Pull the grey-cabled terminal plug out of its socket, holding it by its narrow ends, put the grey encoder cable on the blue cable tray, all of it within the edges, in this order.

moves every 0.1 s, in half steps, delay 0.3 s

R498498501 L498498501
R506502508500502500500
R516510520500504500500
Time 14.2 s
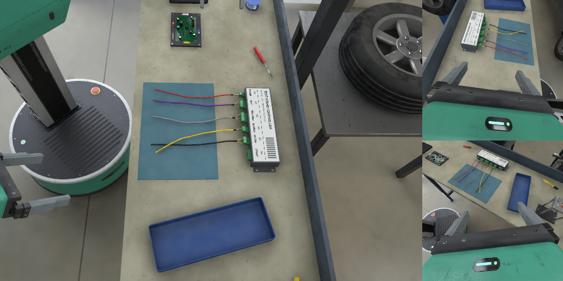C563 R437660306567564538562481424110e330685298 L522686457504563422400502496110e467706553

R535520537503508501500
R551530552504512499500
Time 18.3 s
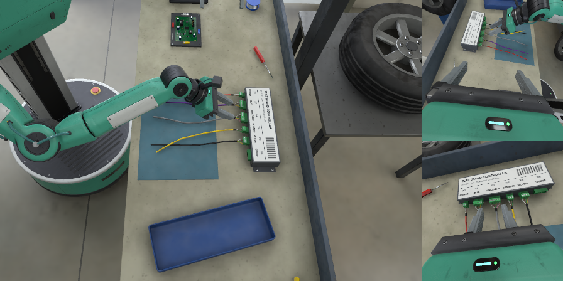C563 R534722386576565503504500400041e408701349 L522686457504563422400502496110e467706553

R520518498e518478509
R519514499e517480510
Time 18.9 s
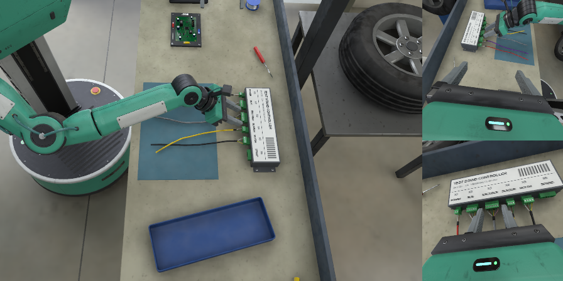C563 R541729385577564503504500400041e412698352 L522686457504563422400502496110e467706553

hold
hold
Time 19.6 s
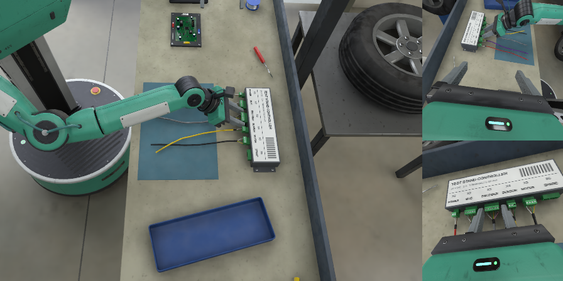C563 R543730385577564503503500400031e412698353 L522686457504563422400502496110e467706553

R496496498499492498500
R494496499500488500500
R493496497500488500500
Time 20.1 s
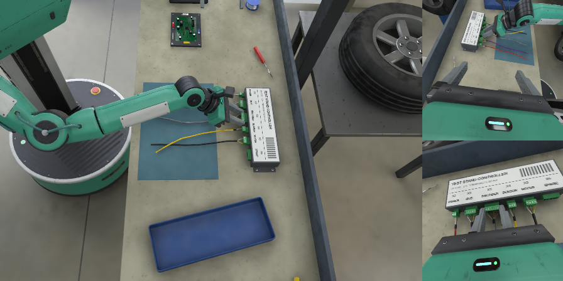C563 R543730385577564505506500400030e412697352 L522686457504563422400502496110e467706553

R493496500500518500500e505500511
R493496500500522500500e510490508
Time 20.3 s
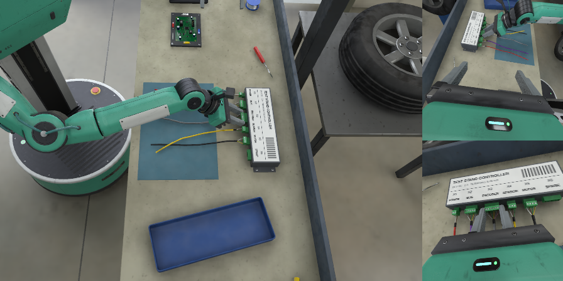C563 R543730385576564508510501400030e412697352 L523686457504563422400502496110e467706553

R493496500e509484499
R493498500500498500500e503486491
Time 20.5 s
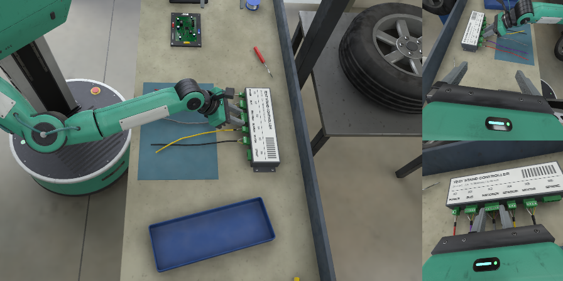C563 R542730385577564505506500400030e412697352 L523686457504563422400502496110e467706553

R493498497500484500500e495492486
R491498497500478500500
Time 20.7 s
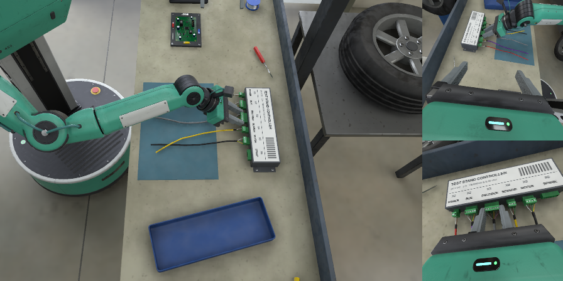C563 R542730385577564499499500400030e413696352 L522686457504563422400502496110e468706553

hold
R492498498500506500500
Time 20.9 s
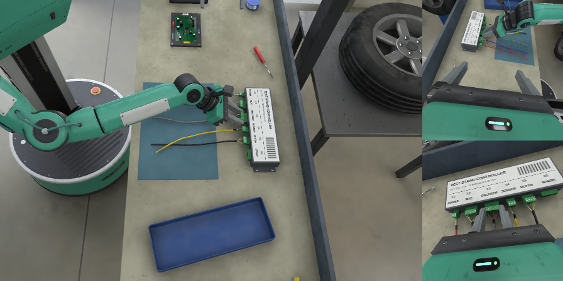C563 R542730385577564501501500400030e412695351 L522686457504563422400502496110e468706553

R491498501498516501500
R491498501498520501500
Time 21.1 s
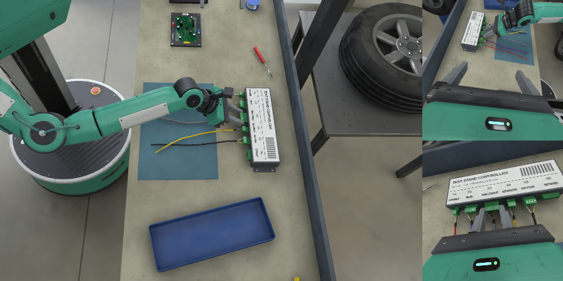C563 R542730385577564507509501400030e412695349 L522686457504563422400502496110e467706553

R490498500
R490496500501500502500
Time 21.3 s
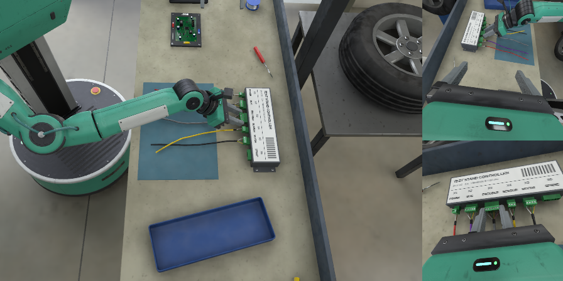C563 R542730385577563504505500400030e412696350 L523686457504563422400502496110e467706553

R489496498501492502500
R489496498500492500500
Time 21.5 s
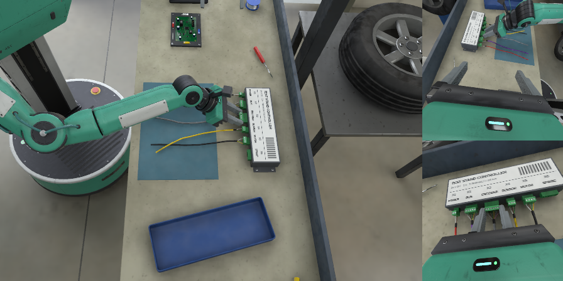C563 R541730385577564499499500400030e412696351 L522686457504563422400502496110e467706553

R492498498
hold
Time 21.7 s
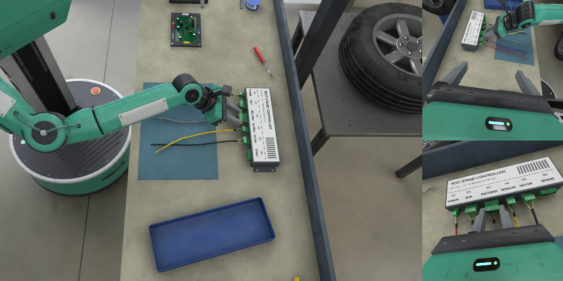C563 R541729385577564501500500400030e412696350 L522686457504563422400502496110e468706553

hold
hold
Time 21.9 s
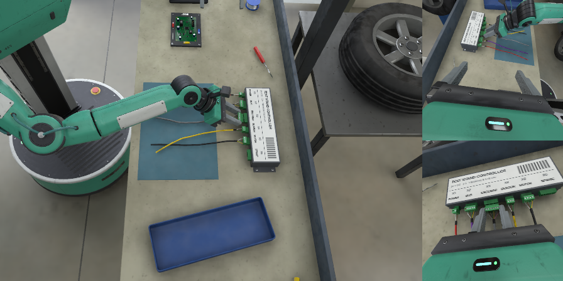C563 R540729385577564502503500400030e411696349 L522686457504563422400502496110e467706553

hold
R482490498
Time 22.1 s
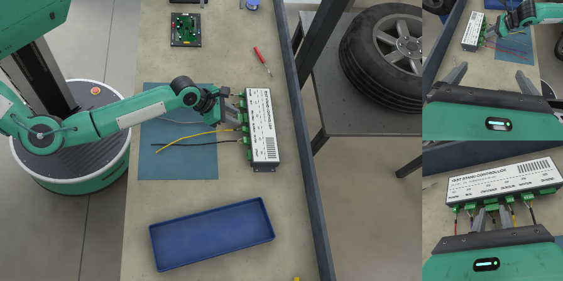C563 R540729385577564502503500400030e411696349 L522686457504563422400502496110e467706553

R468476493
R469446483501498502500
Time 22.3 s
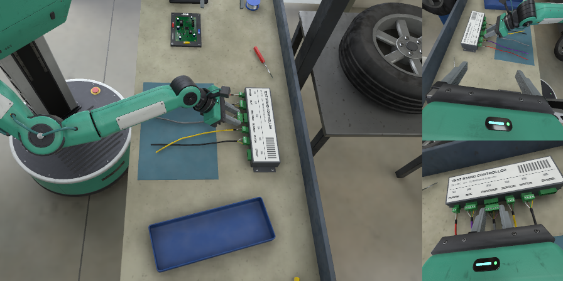C563 R540729385577564502503500400030e411696349 L522686457504563422400502496110e467706553

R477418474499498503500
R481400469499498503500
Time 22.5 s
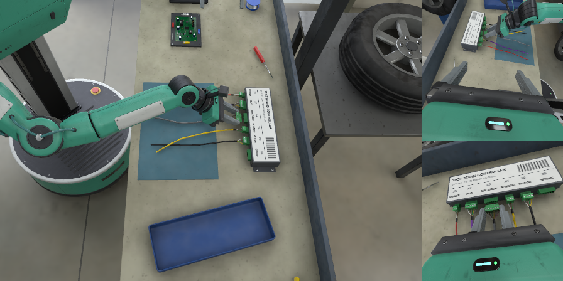C563 R537727384577564502503500400031e409696346 L523686457504563422400502496110e467706553

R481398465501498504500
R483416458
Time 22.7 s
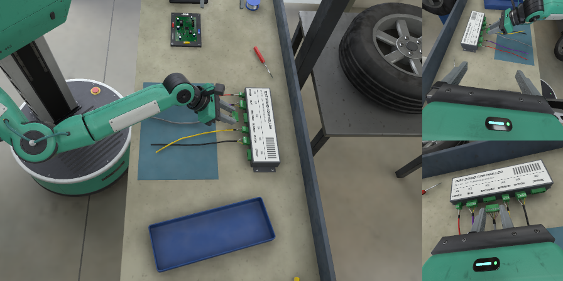C563 R534719382576565503504500400026e408693342 L522686457504563422400502496110e467706553

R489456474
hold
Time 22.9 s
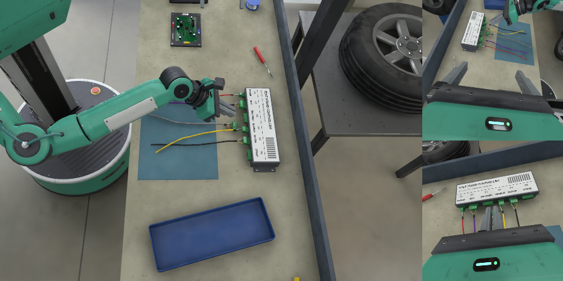C563 R533709378575566504504500400000e408688338 L522686457504563422400502496110e467706553

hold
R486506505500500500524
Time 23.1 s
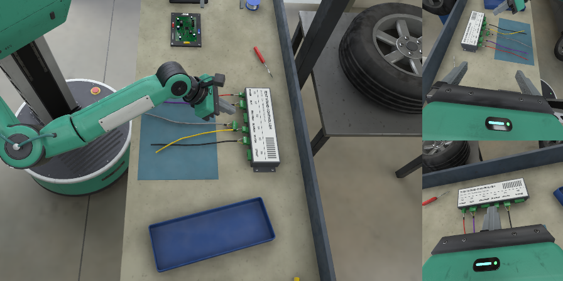C563 R532703374575566504505501400000e407685335 L522686457504563422400502496110e467706553

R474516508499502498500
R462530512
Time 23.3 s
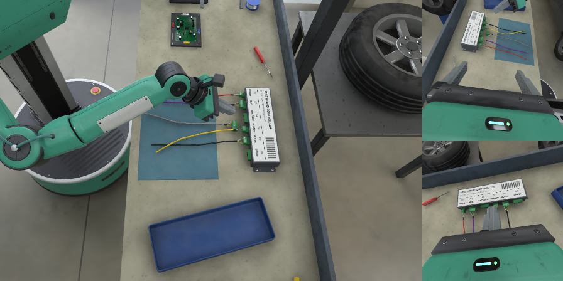C563 R532703375575566504505501400000e407685335 L522686457504563422400502496110e467706553

R453540516501504497500
R444550517501504497500
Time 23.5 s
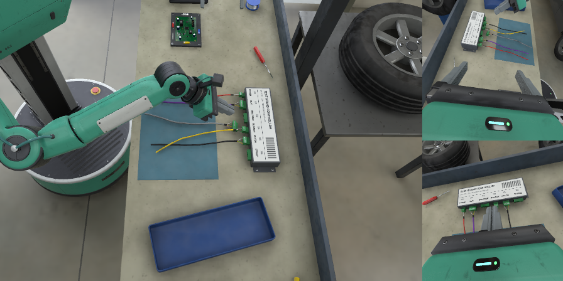C563 R529705375575566503504500400023e406687334 L522686457504563422400502496110e467706553

R444554517501504497500
R451554514
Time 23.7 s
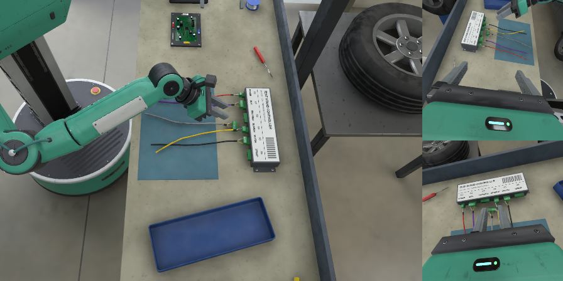C563 R525709377576565502503500400024e402691333 L522686457504563422400502496110e467706553

R459550511500502500500
R468540507
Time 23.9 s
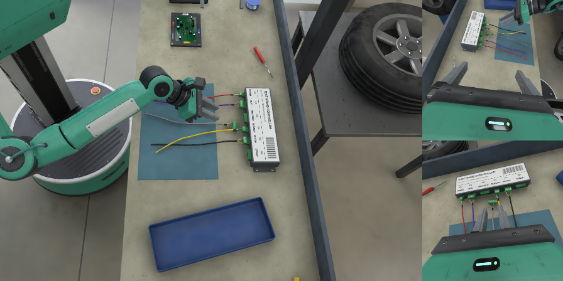C563 R519715379576564501501500400024e398696331 L522686457504563422400502496110e467706553

R480526502
R490512500
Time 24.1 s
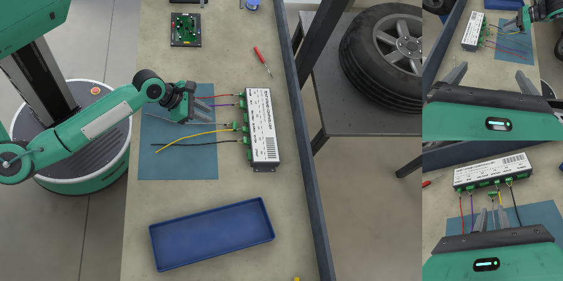C563 R515721380577564501501500400024e395700331 L522686457504563422400502496110e467706553

R496504501
hold
